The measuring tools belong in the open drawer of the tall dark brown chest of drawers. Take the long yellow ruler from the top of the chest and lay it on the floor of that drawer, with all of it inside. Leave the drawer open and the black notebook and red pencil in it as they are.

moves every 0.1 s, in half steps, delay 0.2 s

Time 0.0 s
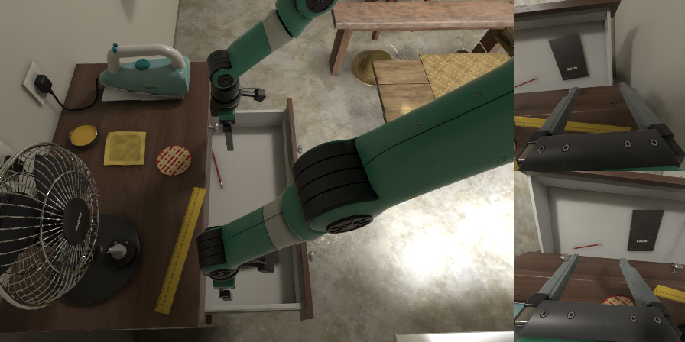C564 R482690374500600500503500400080e525585384 L486690278500600500503500400080e523581285

hold
B500499503
B499497511
B497493522
B495490533
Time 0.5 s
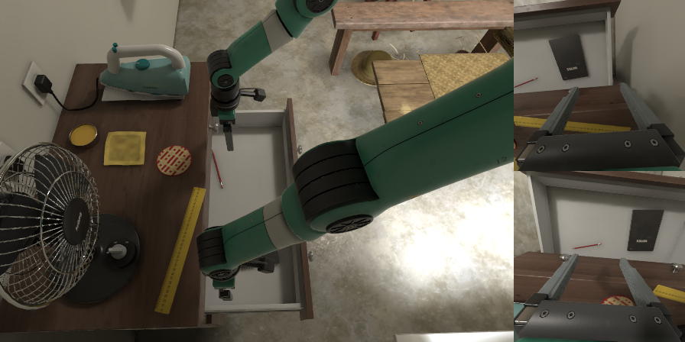C564 R482690374500600500504500400080e525585384 L486690278500600500504500400080e523581285

B494486544
B493483553
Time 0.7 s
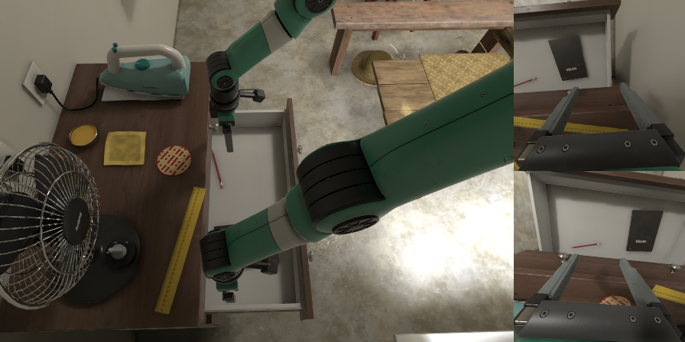C564 R482690372500600500506500400080e524585384 L488690276500600500506500400080e525581285

B493480562
B492479569
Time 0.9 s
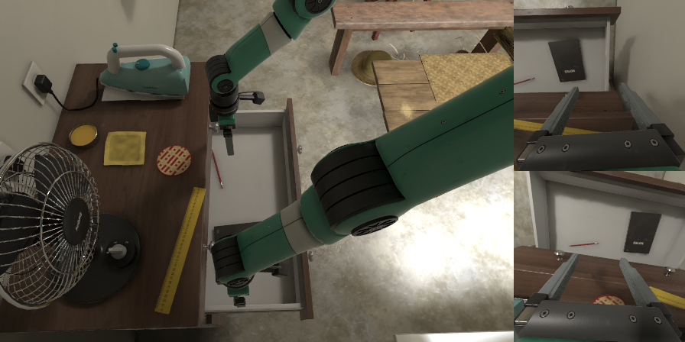C564 R482690369500600500512500401080e523585383 L494690274500600500512500401080e530581284

B491477575
B490475579
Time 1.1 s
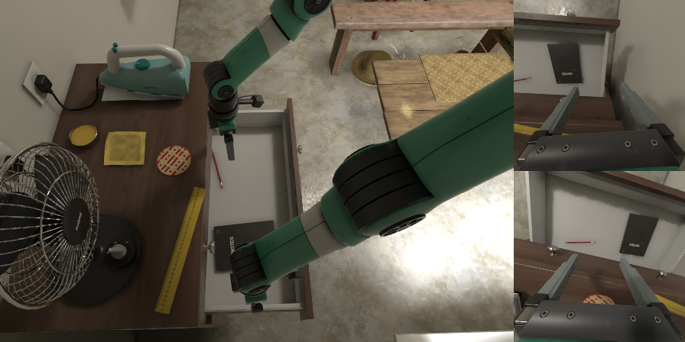C564 R482690365500600500521500402080e521585382 L502690271500600500521500402080e537581285

B491474582
B491474583
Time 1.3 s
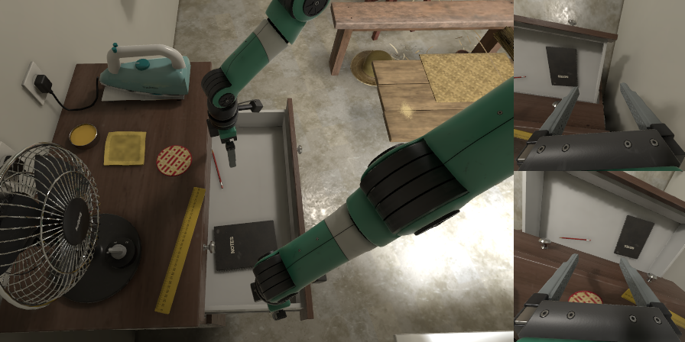C564 R482690359500600500531500405080e520585381 L512690268500600500531500405080e546581285

B491474583
B490475581
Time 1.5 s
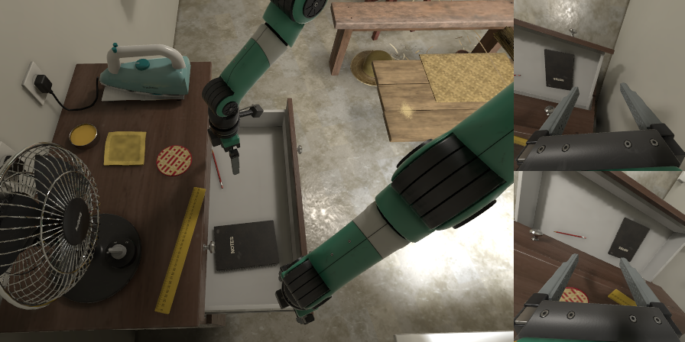C564 R483690354500600500542500409080e518585379 L524690266500600500542500409080e555581287

B491476577
B492477572
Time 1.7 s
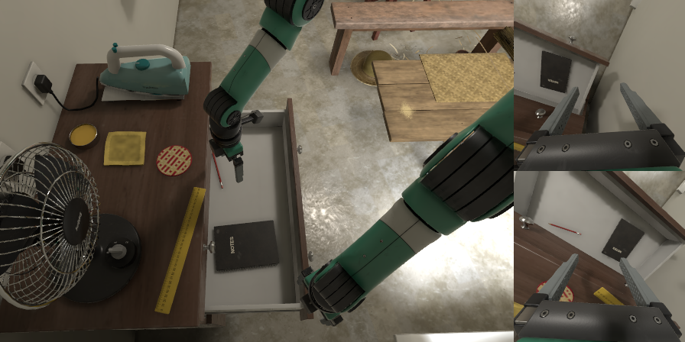C564 R485690347500600500553500415080e516585377 L536690265500600500553500415080e564581290

B492479566
B493482558
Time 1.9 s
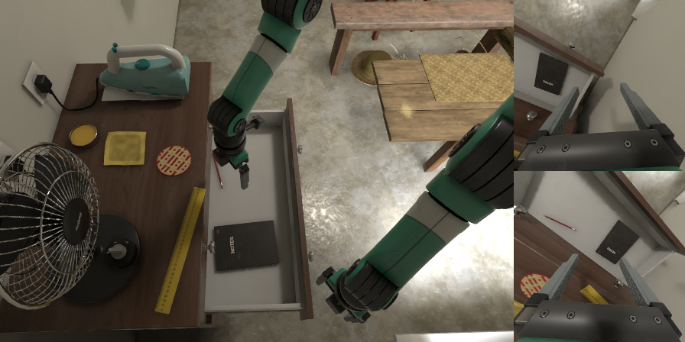C564 R487690342500600500562500422080e515585375 L547690266500600500562500422080e573581294

B494485549
B495488539
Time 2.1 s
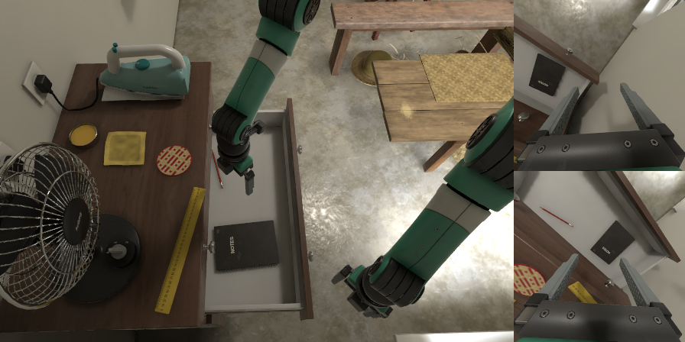C564 R489690337500600500569500428080e514585373 L556690268500600500569500428080e579581299

B496492528
B497496517
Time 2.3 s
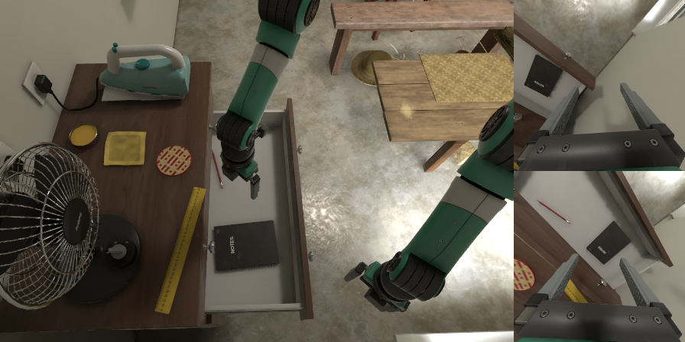C564 R492690333500600500576500435080e513585371 L565690270500600500576500435080e586581303

hold
hold
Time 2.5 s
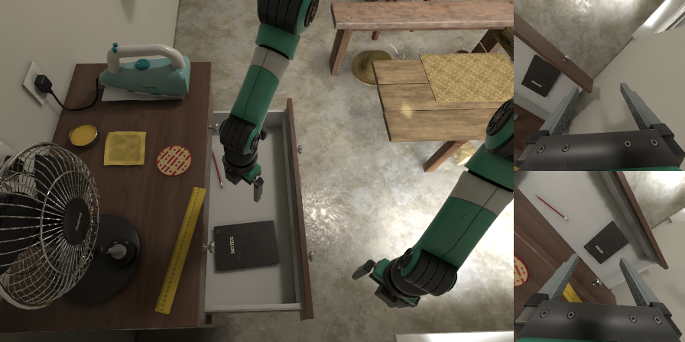C564 R493690332500600500578500437080e513585370 L568690272500600500578500437080e587581304

hold
hold
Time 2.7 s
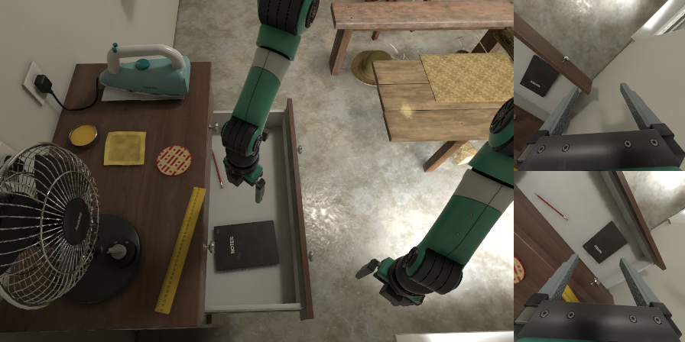C564 R494690332500600500578500438080e513585370 L569690272500600500578500438080e588581305

R496504493496500505470
R492508484491498513500
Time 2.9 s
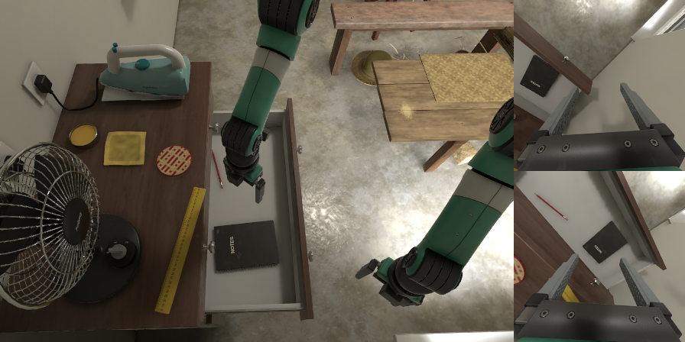C564 R494690332500600500578500438080e513585370 L569690272500600500578500438080e588581305

R487512473482498521500
R483514466477496527500
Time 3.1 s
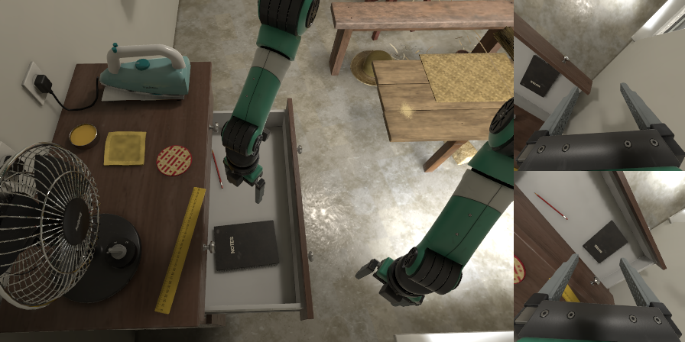C564 R493690331499600499578500438080e514586370 L569690272500600500578500438080e588581305

R482510461473496532500
R480506461469496534500
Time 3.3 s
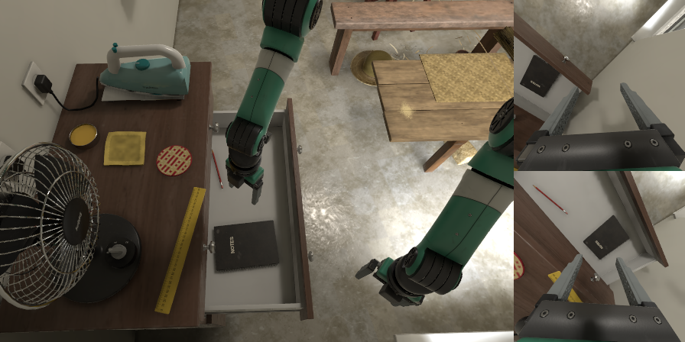C564 R492691329494600495579502438057e515588372 L569690272500600500578500438080e588581305

R480502461469496537500
R481500462466494536500
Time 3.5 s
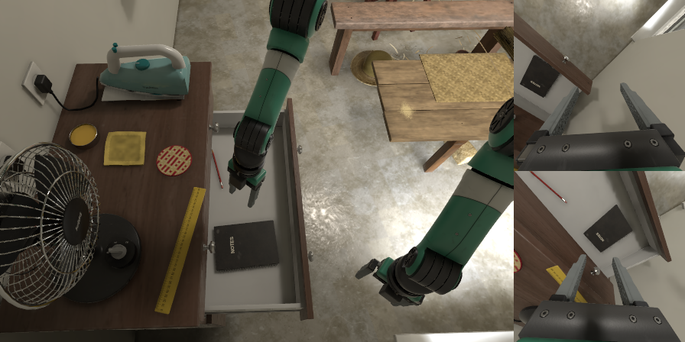C564 R491692326485598487579504439050e519592376 L569690272500600500578500438080e588581305

R479496464466494536500
R479492464463492535500
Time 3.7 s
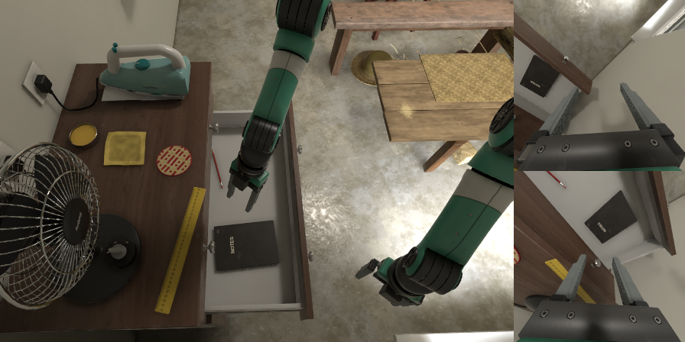C564 R489692323476595479579506439050e522595379 L569690272500600500578500438080e588581305

R478484466462490534500
R480480468462488529500
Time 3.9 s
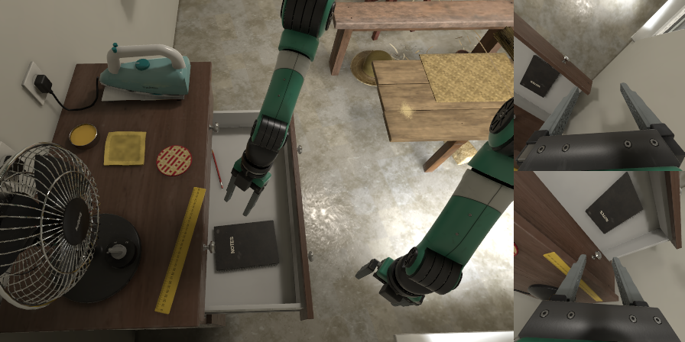C564 R488692320468590470580508440050e524597382 L569690272500600500578500438080e588581305

R477474472464486525500
R477470475465484523500
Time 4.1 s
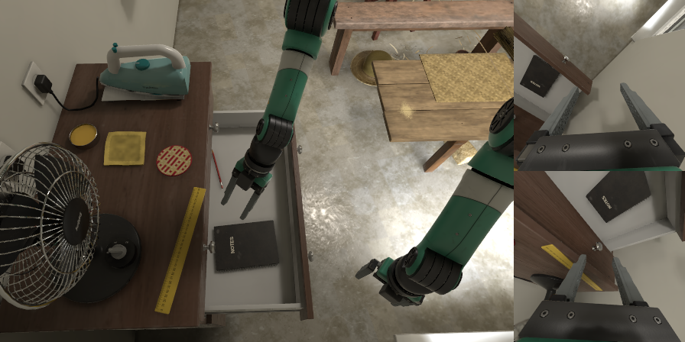C564 R486691318461583460580509441050e526598384 L569690272500600500578500438080e588581305

R474468478470482519500
R473468479472482516500
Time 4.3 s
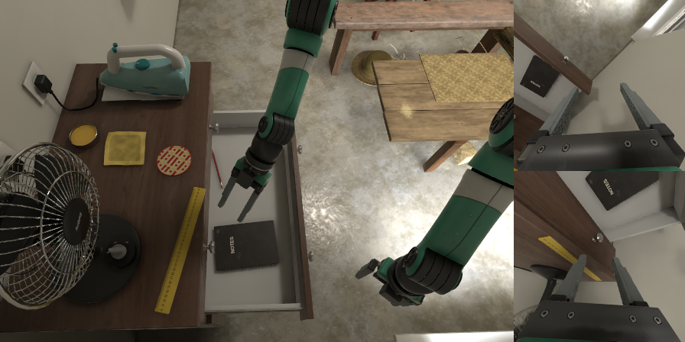C564 R484689315457576451582509443050e526600387 L569690272500600500578500438080e588581305

R469466482476482511500
R467466481479482508500
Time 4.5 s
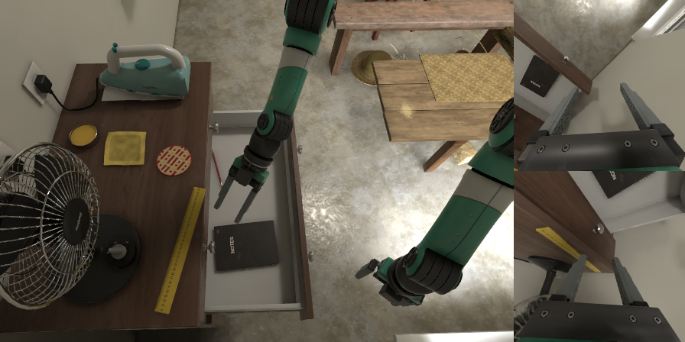C564 R482686314456569443584509446050e526601389 L569690272500600500578500438080e588581305

R464466480483482506500
R461464480486482504500
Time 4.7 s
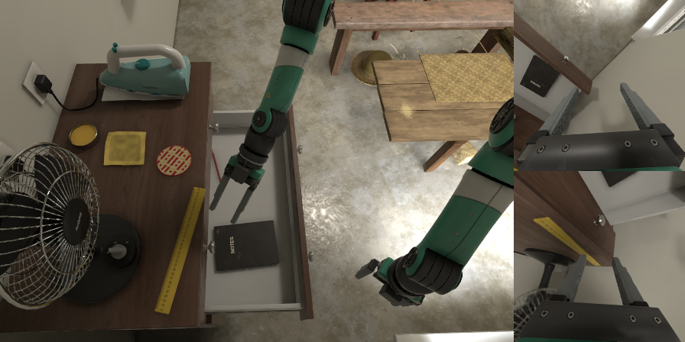C564 R480684312457564436586507450050e525601390 L569690272500600500578500438080e588581305

R457462477490482499500e467492497
R455460474493480497500e462488493 Le500500500
